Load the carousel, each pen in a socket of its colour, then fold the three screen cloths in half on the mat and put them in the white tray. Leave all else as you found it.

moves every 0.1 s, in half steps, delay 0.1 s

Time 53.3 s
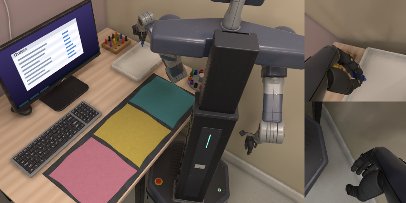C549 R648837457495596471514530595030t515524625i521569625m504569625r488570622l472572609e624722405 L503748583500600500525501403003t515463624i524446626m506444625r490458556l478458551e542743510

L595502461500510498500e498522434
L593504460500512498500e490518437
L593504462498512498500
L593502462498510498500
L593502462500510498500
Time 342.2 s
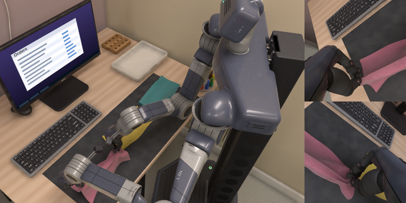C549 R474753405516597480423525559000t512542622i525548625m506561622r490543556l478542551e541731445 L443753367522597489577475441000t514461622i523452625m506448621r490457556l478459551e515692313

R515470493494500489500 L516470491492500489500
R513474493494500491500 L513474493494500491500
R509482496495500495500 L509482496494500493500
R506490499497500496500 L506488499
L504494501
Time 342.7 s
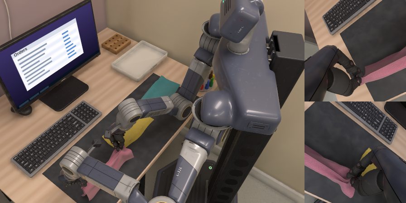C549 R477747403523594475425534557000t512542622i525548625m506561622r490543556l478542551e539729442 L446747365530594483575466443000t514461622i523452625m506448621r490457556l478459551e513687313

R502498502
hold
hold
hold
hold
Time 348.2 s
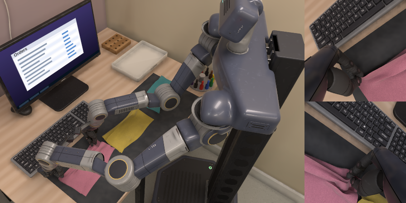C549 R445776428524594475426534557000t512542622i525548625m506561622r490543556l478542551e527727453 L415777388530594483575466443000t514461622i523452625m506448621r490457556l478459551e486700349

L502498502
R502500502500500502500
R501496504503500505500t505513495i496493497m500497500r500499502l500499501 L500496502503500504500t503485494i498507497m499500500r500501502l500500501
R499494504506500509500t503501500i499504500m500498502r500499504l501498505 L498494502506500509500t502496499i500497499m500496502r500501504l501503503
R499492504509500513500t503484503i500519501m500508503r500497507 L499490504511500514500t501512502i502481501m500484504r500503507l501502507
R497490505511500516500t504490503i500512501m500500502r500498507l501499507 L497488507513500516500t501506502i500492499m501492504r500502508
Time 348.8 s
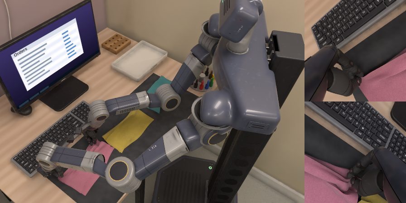C549 R444776428521595477424530558000t512542622i524549625m506561624r490542558l478541553e528728454 L415777389527595485576469442000t514461622i524451625m506447622r490458558l478459552e487700348

R495486505512500518500t502482502i500519499m500508501r500499505 L497486507511500516500t501516502i500482499m500488502r500501505
R497484507514500518500t500496500i499504499m500499500r500500502l500499502 L497484507512500518500t500504501i499494500m500498501r500500502l500500502e517504472
R497480507513500516500t500490500i500510500m500509500r500500502l500500501 L497480507514500518500t500511500i499487501m500490500r500500501e519504472
R497478505511500516500t500488500i500512500m500513500 L495476505511500516500t500513500i500487501m500487500r500500501l500500501e518510480
R499480504508500511500 L499480504508500511500
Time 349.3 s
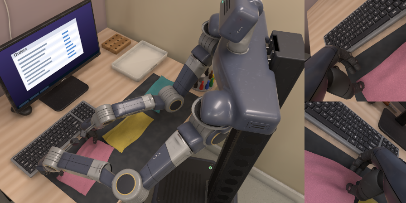C549 R442772430504599490421509561030t515524624i524570626m506569626r490540565l479539559e532731454 L412773391511599498579490440030t515476625i523430625m506431626r490460565l479461559e494703338

R500482502503500505500 L502482502505500505500
R504476499503500505500i500502500 L506476499503500505500
R509472496505500505500 L509468496504500507500
R517470492503500505500 L514470489505500505500
R522474487503500504500 L519474484503500504500
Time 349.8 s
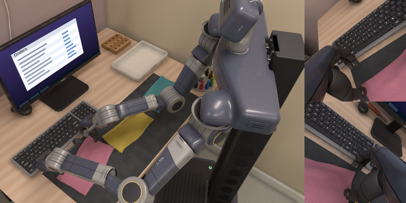C549 R443766430498600495421501561050t515515625i524579625m506579626r490540566l479539560e533732454 L413766390504600503580499439050t515486624i524421626m506421625r490460566l479461559e498703333

R527482484 L527482480
R533488481 L530486476e525496470
R536490478 L532488475502500500500e525498472
R536488476 L531488473e527498474
R536488476 L533490473
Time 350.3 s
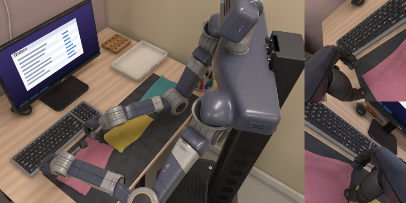C549 R450762425497600496421500561050t515515625i524579625m506579626r490540566l479539560e536733453 L419762384502600504580501440050t515486624i524421626m506421625r490460566l479461559e504703326

R534490479 L533490473
R532492479 L532488475
R531490481 L528490478
R526492487 L521492483
R517496492 L514494489
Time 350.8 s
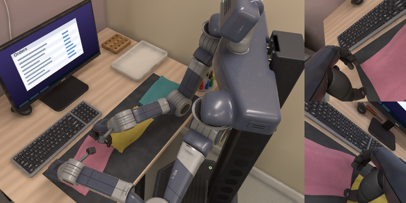C549 R459759418496600496421500561050t515515625i524579625m506579626r490540566l479539560e540735451 L427760376502600504580501440050t515486624i524421626m506421625r490460566l479461559e514703318

R507498496 L507496496
hold
hold
hold
R499504506 L503504504
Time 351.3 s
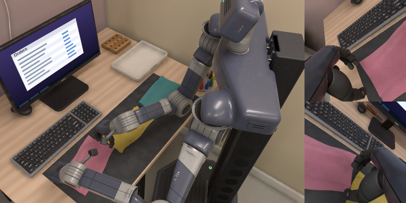C549 R460759417497600496421500561050t515515625i524579625m506579626r490540566l479539560e540734451 L428759375503600504580501439050t515486624i524421626m506421625r490460566l479461559e514703318

R494510509 L502512508
R485522517 L501524514
R478530523 L499534516
R475534528 L500538518e491514514
R473534528 L500540520e489512515
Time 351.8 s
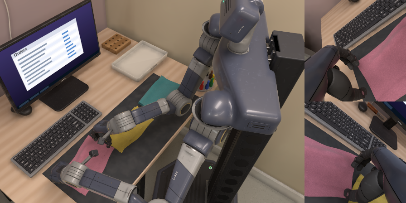C549 R456765421497600496421500561050t515515625i524579625m506579626r490540566l479539560e540735453 L428766378503600504580500439050t515486624i524421626m506421625r490460566l479461559e514706320

R473534528 L500538520
R475534528 L500536518
R480530522 L500526512
R489524515 L501518504
R495518507 L502514502
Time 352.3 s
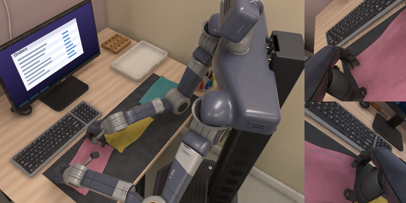C549 R449774428497600496421500561050t515515625i524579625m506579626r490540566l479539560e538735456 L427776382503600504580500439050t515486624i524421626m506421625r490460566l479461559e512710324

R500516502 L504514501
R502516502 L502512502
R502514502 L500510502
R502510502 L502508502
R502506502
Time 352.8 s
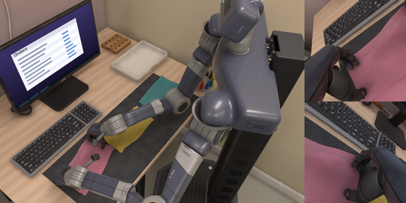C549 R449778428497600496421500561050t515515625i524579625m506579625r490540566l479539560e539736456 L427779382502600505580501439050t515487624i524421626m506422625r490460566l479461559e512712325

R502504500 L504508499t500499500
R504502499 L506508499m500498501
R507502496 L508508498
R509502496 L511508496
R511502496 L513508495
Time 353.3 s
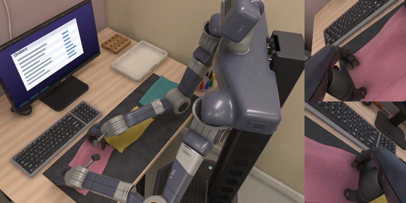C549 R449779428496600496421499561051t515515625i524579625m506581625r490540566l479539560e539736456 L428779382502600505580501439049t515484624i524421626m506419625r490460566l479461559e513712325

R513504493m500498500 L515508495
R513504493m500497500 L517508492m500502500
R513502493 L517508492
R513502493m500496500 L515508493t500504501m500504500
R513504493 L515508493m500505500
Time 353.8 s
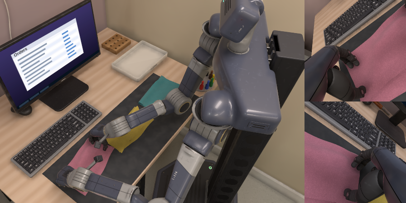C549 R451779426496600496421499561050t515515624i524579625m506581625r490540566l479539560e540736456 L430779381501600505580502439048t515483624i524421626m506418626r490460566l479461559e515713324

R513502493 L515508493t500506501
R511502494 L515508493m500504499
R509504496m500497500 L513508493t500508500m500504499e503496495
R508502498t499499500 L511508494t500508500
R506500499 L509504496t500509500
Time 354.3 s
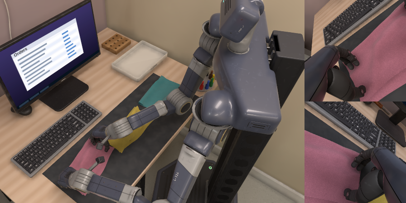C549 R453779425496600496421499561049t515515624i524579625m507579625r490540566l479539560e541737456 L432779379502600505580501439046t515483624i524421626m506422625r490460566l479461559e517712322

R504496499 L508500498t500509500
R504490499t500499500 L506492499t500508500m500500501
R502482502m499499500 L504484499
R502478502m500502500 L502478502t500499500m500498500
R502478502t500499500i500501500m500503500 L500476502t500497500i500498500m500497500
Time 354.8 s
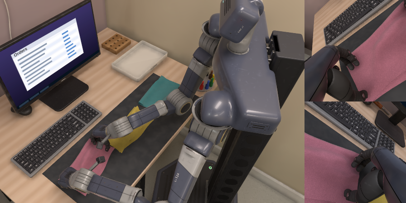C549 R454776424497600496421500561049t515514624i524579625m506577625r490540566l479539560e541737456 L433777379503600504580501439055t515492624i524421626m506423626r490460566l479461559e517711321

R498476502m500503500 L496474503t500496500m500497500
R495474503t500497500i500504500m500505500 L491472506t500499500i500496500m500495500
R493472506t500497500 L487470509t500501500
R491470508t500496500i500503500 L486470509t500503500i500496500m500496500
R489470508t500496500i500504500m500503500 L483470508t500503500i500497500m500497500
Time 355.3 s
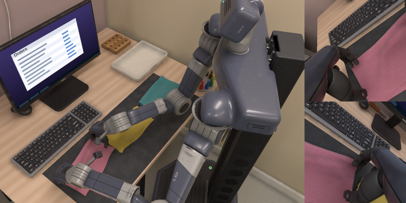C549 R452769425497600496421500561057t515511624i524583625m506583625r490540566l479539560e539735455 L430769380503600504580501439058t515490624i524417626m506416625r490460566l479461559e514708321

R489472508t500496500m500503500 L486472509t500504500i500497500m500497500
R493478506i500503500m500503500 L489480506e482484502
R496486503 L495486503
R500492502 L498492502
hold
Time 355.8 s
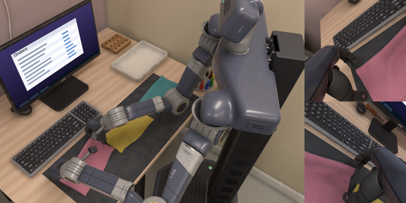C549 R450764426497600496421500561064t514507624i524587625m506586625r490540566l479539560e537734454 L427764381503600504580501439064t515493624i524414626m506414625r490460566l479461559e511705321

hold
hold
R499504504500498500500 L501504504
R493510507500496500500 L495512507500496500500
R486520511498492498500 L490522512498492498500
R481528516498490498500 L487528517498490498500
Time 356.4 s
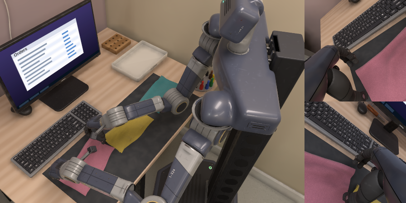C549 R449765427497600496419500559064t514507624i524587625m506586625r490540566l479539560e537734455 L426766382503600504581500441065t515493624i524414626m506414625r490460566l479461559e510705322

R478532521498488498500 L484532522498488498500
R477534519498488498500 L484534520498486498500
R482528514498490498500 L489530515498490498500
R492522510 L495524507500494500500
R499520504500498500500 L501518504
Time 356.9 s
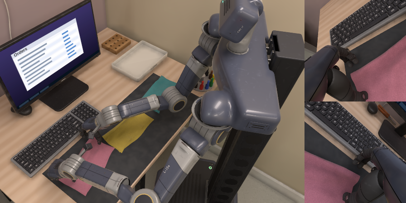C549 R443775431500600494414503551064t514507624i524587625m506586625r490540566l479539560e535735458 L421776386505600503587497450065t515493624i524414626m506414625r490460566l479461559e505709329

R500518502 L502514502
R500514502 L502514502
R502512502 L502514502e495500505
R502510502 L502508502
R502508502 L502508502
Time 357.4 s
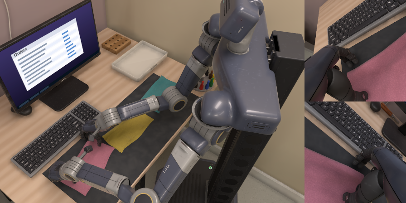C549 R443779432500600494414503550064t514507624i524587625m506586625r490540566l479539560e536735458 L421779387504600504587499450065t515494624i524414626m506414625r490460566l479461559e505710329

Lt500499500m500498501
hold
L504508499
Rm500501501 Lm500497501
Rt501504500i500496500m500496501 Lt500494500i500503500m500503501
R504504499t501505500i500495500m500495501 L506508499i500504500m500504501
R508504498i500495500m500495500 L508508498m500505501
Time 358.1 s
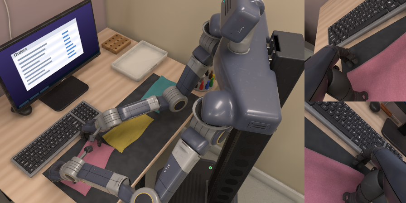C549 R442779432499600494414502550060t515510624i524584625m506585625r490540566l479539560e536735458 L421779387503600504587499450062t515493624i524416626m507415625r490460566l479461559e505710329

R509504496t500504500i500495500m500495500 L510508498t500494500i500504499
R509506496t500504500i500495500 L511508496i500505500
R509504496t500504500i500495500m500495500 L513510495t500495500i500505500
R511504496t500504500i500495500m500499500 L513510495t500495500i500505500m500501500
R511504496t500504500i500495500 L513510495t500495500i500505500
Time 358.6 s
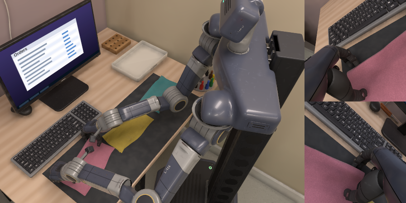C549 R443779431499600494414502550051t515515624i524577625m506584625r490540566l479539560e536735458 L422779386503600504587500450055t515488624i524422625m507413626r490460566l479461559e506710329

R511504496t500504500i500495500 L513510495t500496500i500505500m500501500
R509504496t500504500i500495500m500499500 L511510496t500496500i500505500m499500500
R509504496t500504500i500495500m500499500 L511510496t500496500i500505500m499500500
R509504496t500504500i500495500m500499500 L513510495i500505500
R509504496t500504500i500495500m500499500 L511508496t500497500i500505500m500501500
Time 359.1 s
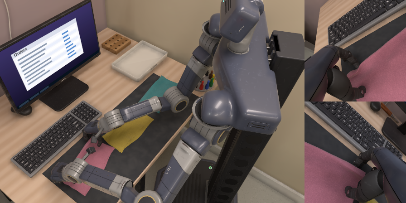C549 R445779430499600494414502550042t515521624i524569625m506588625r490540566l479539560e537736458 L424779385503600504587499450047t515481624i524430625m506407625r490460566l479461559e508711327

R510504498t500504500i500495500m500499500 L511508496t500497500i500505500m500501500
R512504498i500495500m500499500 L511508496i500506500m500501500
R511504496t500504500i500495500m500499500 L513508495t500498501i500506500m500501501
R509504496i500495500m500499500 L513508495t500499501i500506500m500501501
R510504498t500503500i500494500m500500501 L511508496t500499501i499506500m500501501
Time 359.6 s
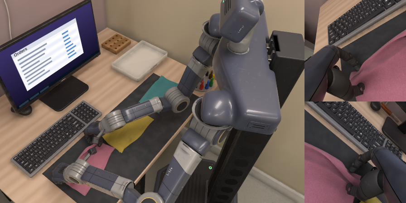C549 R446779429499600494414502550035t515527624i524562626m507590625r490540566l479539560e538736458 L425779384503600504587499450040t515475624i524437626m507403625r490460566l479461559e509711327

R510504498t500503500i500494500 L511510496t500499500i499506499m500501500
R509504496t500503500i500494499 L511510496t500498500i500507499m499500500
R509506496t499503500i499493499m499500500 L513510495i500506499
R511506496t500503500i499493499 L513508495t500500501i500505500m500501500
R511506496t500503500m499500500 L511508496t500500501i500505500m500501500
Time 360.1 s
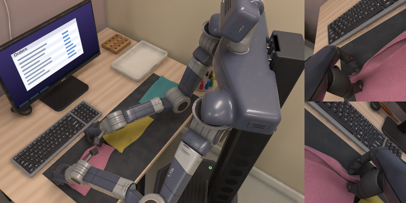C549 R448779428499600494414502551030t515530624i525557626m506594625r490540566l479539560e539737458 L427779384503600504587499450033t515469623i524445625m506398625r490460566l479461559e510711326

R512506498t500504500i499498499 L511508496i500505500
R512506498t500504500 L511508496t500500501i499506499
Rt500504500m500499500 Li499507498
Rt500504500m500499500 Lt500500501i499505499
Rt500504500 Lt500500501i499503499
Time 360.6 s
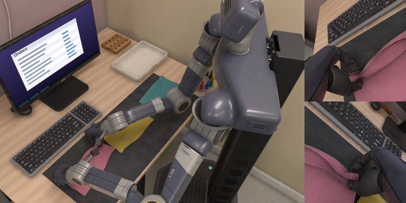C549 R449779428499600494414502550026t515535625i524556626m506597625r490540566l479539560e540737458 L428779383504600504587499450028t515466624i525447626m506399625r490460566l479461559e511711325

Rt500505500 Lt500499501
Lt500499501
Rt500506499m500499500 Lt500498501
Rt500508499 Lt500497500
Rt500506499m500499500 Lt500499500
Rt501514495i499493497m500493500r500500498l500500499 Lt501491497i497510497m500507501r500500499l500500499
Rt503524489i497488495m500488500r500500497l500500497 Lt502481492i496515494m500513500r500500497l500500497
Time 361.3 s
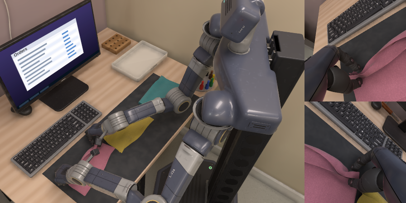C549 R449779427500600494414503550022t515539625i524557626m506596625r490540566l479539560e540737458 L428779383504600504587498450026t515463625i525445627m506400625r490460566l479461559e511711325

Rt504529485i496484493m500485499l501500497 Lt504473487i494519492m500516500l501500497
Rt504526487i496484494m500487500r500500497 Lm500515500r500500497
Rt504525488i497483494m500492500r500500497l501501498 Lt504476489r500500497l501499498
Rt505525489i497481493m500496500l501501498 Lm500511500l501499498
Rt506524490i496480493m500497500r500500497l500500498 Lt506485493i491516493r500500497l500500498
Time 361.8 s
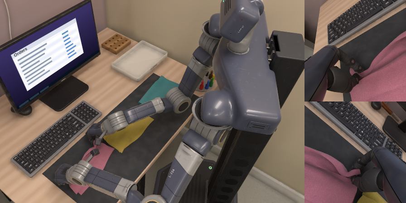C549 R449779428499600494414503550005t512549622i523557626m506580625r490540562l479540556e540737458 L427779383503600504587500450006t512451619i528449626m506409625r490460562l479460556e512711325

Rt506521491i495479492m500497499l500500498 Lt506488495r500500497l500500498
Rt507520491i495478492r500501497l500500498 Li492517493m500508500l500500498
Rt509521490i497476491m500498499l500501498 Lt509488495i495519491m500505499r500499498l500499498
Ri493478491m500496499r500501498l500501498 Lt510487494m500503499r500499498l500499498
Rt508512494i492486494r500501498 Lt509486494m500503499
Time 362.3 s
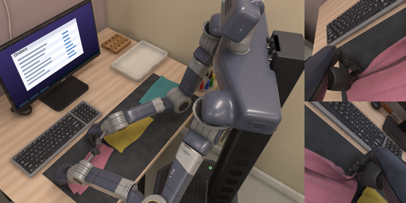C549 R449779428500600494414503550000t510563618i527549625m506576624r490541558l479540553e540737458 L428779384504600504587499450000t508446618i524448626m506420624r490460558l479460553e512712325

Rl500501499 Lt509487494i494518492m500502500r500499499l500499499
Rt509508496i493486494r500501499l500501499
Ri494485493r499501499 Lt508488495r499499499
Rr499502499 Lm500502500r499499499
Ri495490495m500497500 Lt508487495r499498499
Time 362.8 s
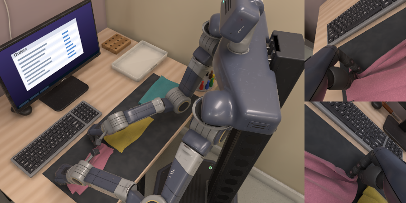C549 R449779427500600494414503550000t509567615i524544624m506576623r490542556l478542551e540737458 L428779383504600504587499450000t509443618i525448626m506422624r490458557l478458551e512711325

hold
Lt509487494
Ri497490495 Lm500502500
Lm500502499
hold
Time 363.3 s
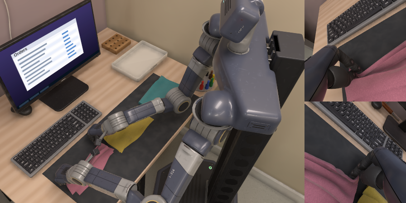C549 R449779427500600494414503550000t507568615i521543623m506576623r490543556l478542551e540737458 L428779383504600504587499450000t509441618i525448626m506423624r489457556l478458551e512711325

Ri496493497 Lt509487494
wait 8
R503498504
R503494504
R501486504m500496499
R500478502
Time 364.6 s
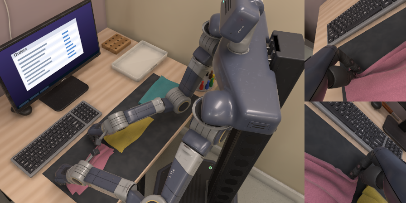C549 R449779428500600494414503550000t508568614i523543623m506576624r490543556l478542551e540737458 L428779383504600504587499450000t509441618i525448626m506423624r489457556l478458551e512711325

R500476502
R500476502
R499474504
R499474504t508505498
R500478502t507496502i498497498m500493500r500499502l500499501
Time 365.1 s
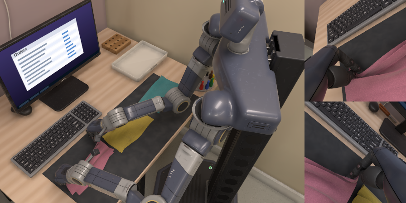C549 R449772428500600494414503550000t508568614i523543623m506576624r490543556l478542551e539736458 L428779383504600504587499450000t509441618i525448626m506423624r489457556l478458551e512711325

R502484502t504481507i500506501m500487501r500499503l501498505
R504488501t504467509i501521502m500491501r500498508l501497506
R504488501t505467509i502518503m500487500r500499505l501498506
R502488500t505473504i501521502m500501500
R502488500t503489502i500506501m500498500r500500502 Lt507492496
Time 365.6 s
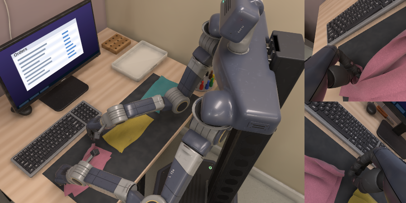C549 R449769428500600494414503551005t512542623i524557625m506565625r490541562l479539557e538736457 L428780383504600504587499450000t510437617i522456623m506423623r489457556l478458551e512711325

R502492500t502488501i499510500m500508500l500500502
R502494500t500489500i499509500m500509500r500500502
Rt500490500r500500502
hold
Rr500499501
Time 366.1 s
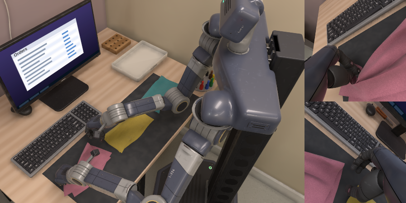C549 R449767428500600494414503550037t515521624i524573625m506573625r490541565l478539560e538736457 L428780383504600504587499450000t510437617i522456623m506423623r489457556l478458551e512711325

hold
R502500502
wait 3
L504502497
L504500499
L502494500
L500490500
L498484502
